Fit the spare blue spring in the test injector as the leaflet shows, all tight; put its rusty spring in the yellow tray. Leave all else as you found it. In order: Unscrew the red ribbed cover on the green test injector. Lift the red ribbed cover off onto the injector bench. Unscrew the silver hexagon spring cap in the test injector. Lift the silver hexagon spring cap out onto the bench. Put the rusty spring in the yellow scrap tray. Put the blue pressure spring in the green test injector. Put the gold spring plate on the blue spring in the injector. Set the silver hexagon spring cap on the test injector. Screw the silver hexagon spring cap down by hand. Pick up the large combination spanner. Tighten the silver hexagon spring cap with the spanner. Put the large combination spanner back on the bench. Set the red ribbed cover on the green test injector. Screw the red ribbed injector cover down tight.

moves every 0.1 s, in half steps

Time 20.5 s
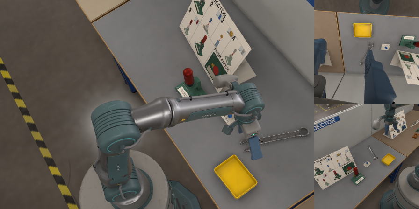C565 R521829369499600500470500595090e437729342

R498498499
B495500500
B482500500
B466500500
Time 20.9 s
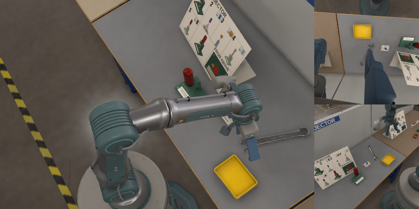C565 R517830368499600500470500595090e434729341

B455500500
B453500500
B459500500
B472500500
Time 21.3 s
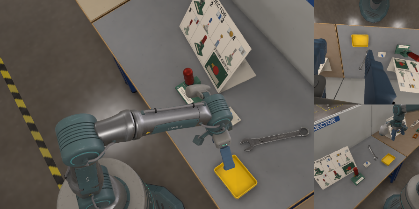C565 R498829361500600500470500595090e416729335

B488500500
hold
hold
hold
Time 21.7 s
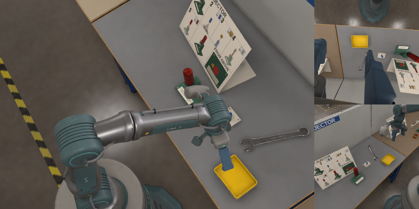C565 R498829361499600500470500595090e414730334

hold
hold
hold
R497498501
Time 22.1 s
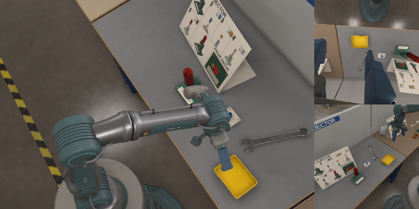C565 R497829361499600500470500595090e413729334

R495502515500508500500
R491508533501516498491
R487518559501526498500
R481524580500536500500
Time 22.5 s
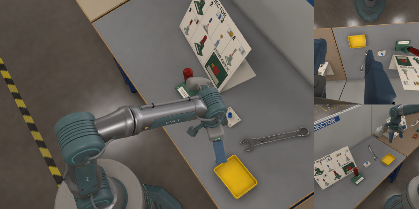C565 R496832371500600500485500599086e414730336

R478530600500544500500
R477532610502548500492
R475532613502552498500
R476532614504552498500
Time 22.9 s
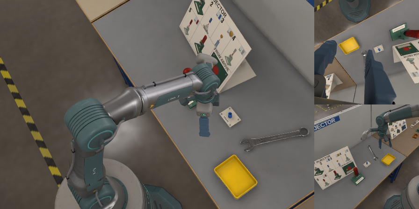C565 R491840394500600498522501597073e420733345

R475534614504552499500
R475534613504552499492
R476534615502550499500
R477532613503550501500
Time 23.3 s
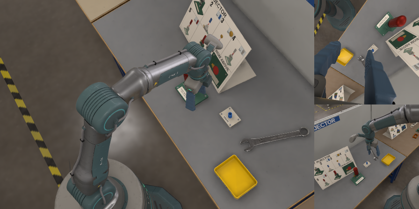C565 R486848419500600498558501582065e425738359

R476534612504552500500
R478534608504550499493
R478536604503548500500
R478538598503546500500
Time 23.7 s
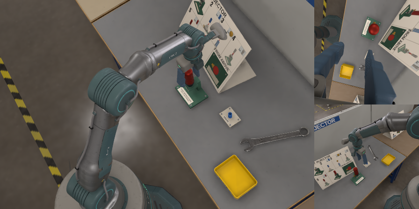C565 R482855440499600499581501558058e429747374

R482542586501540498500
R486544571503532499500
R490540546503522499500
R495532522503510499500
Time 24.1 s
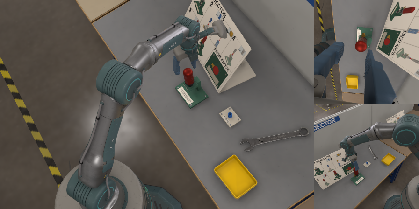C565 R479865457500600499593501535058e431756386

R498516506503504499500
hold
hold
hold
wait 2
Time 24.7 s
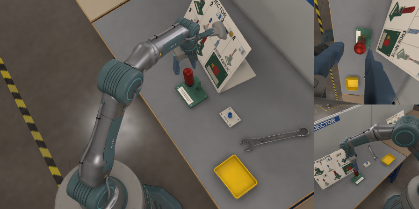C565 R479867457500600500594500535058e431757387

hold
R500494496
R498494493
hold
R499496497
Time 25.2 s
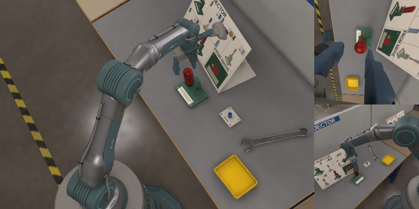C565 R479867457500600500594500535058e431757387

hold
hold
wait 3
R499518497500498500496
R498542499
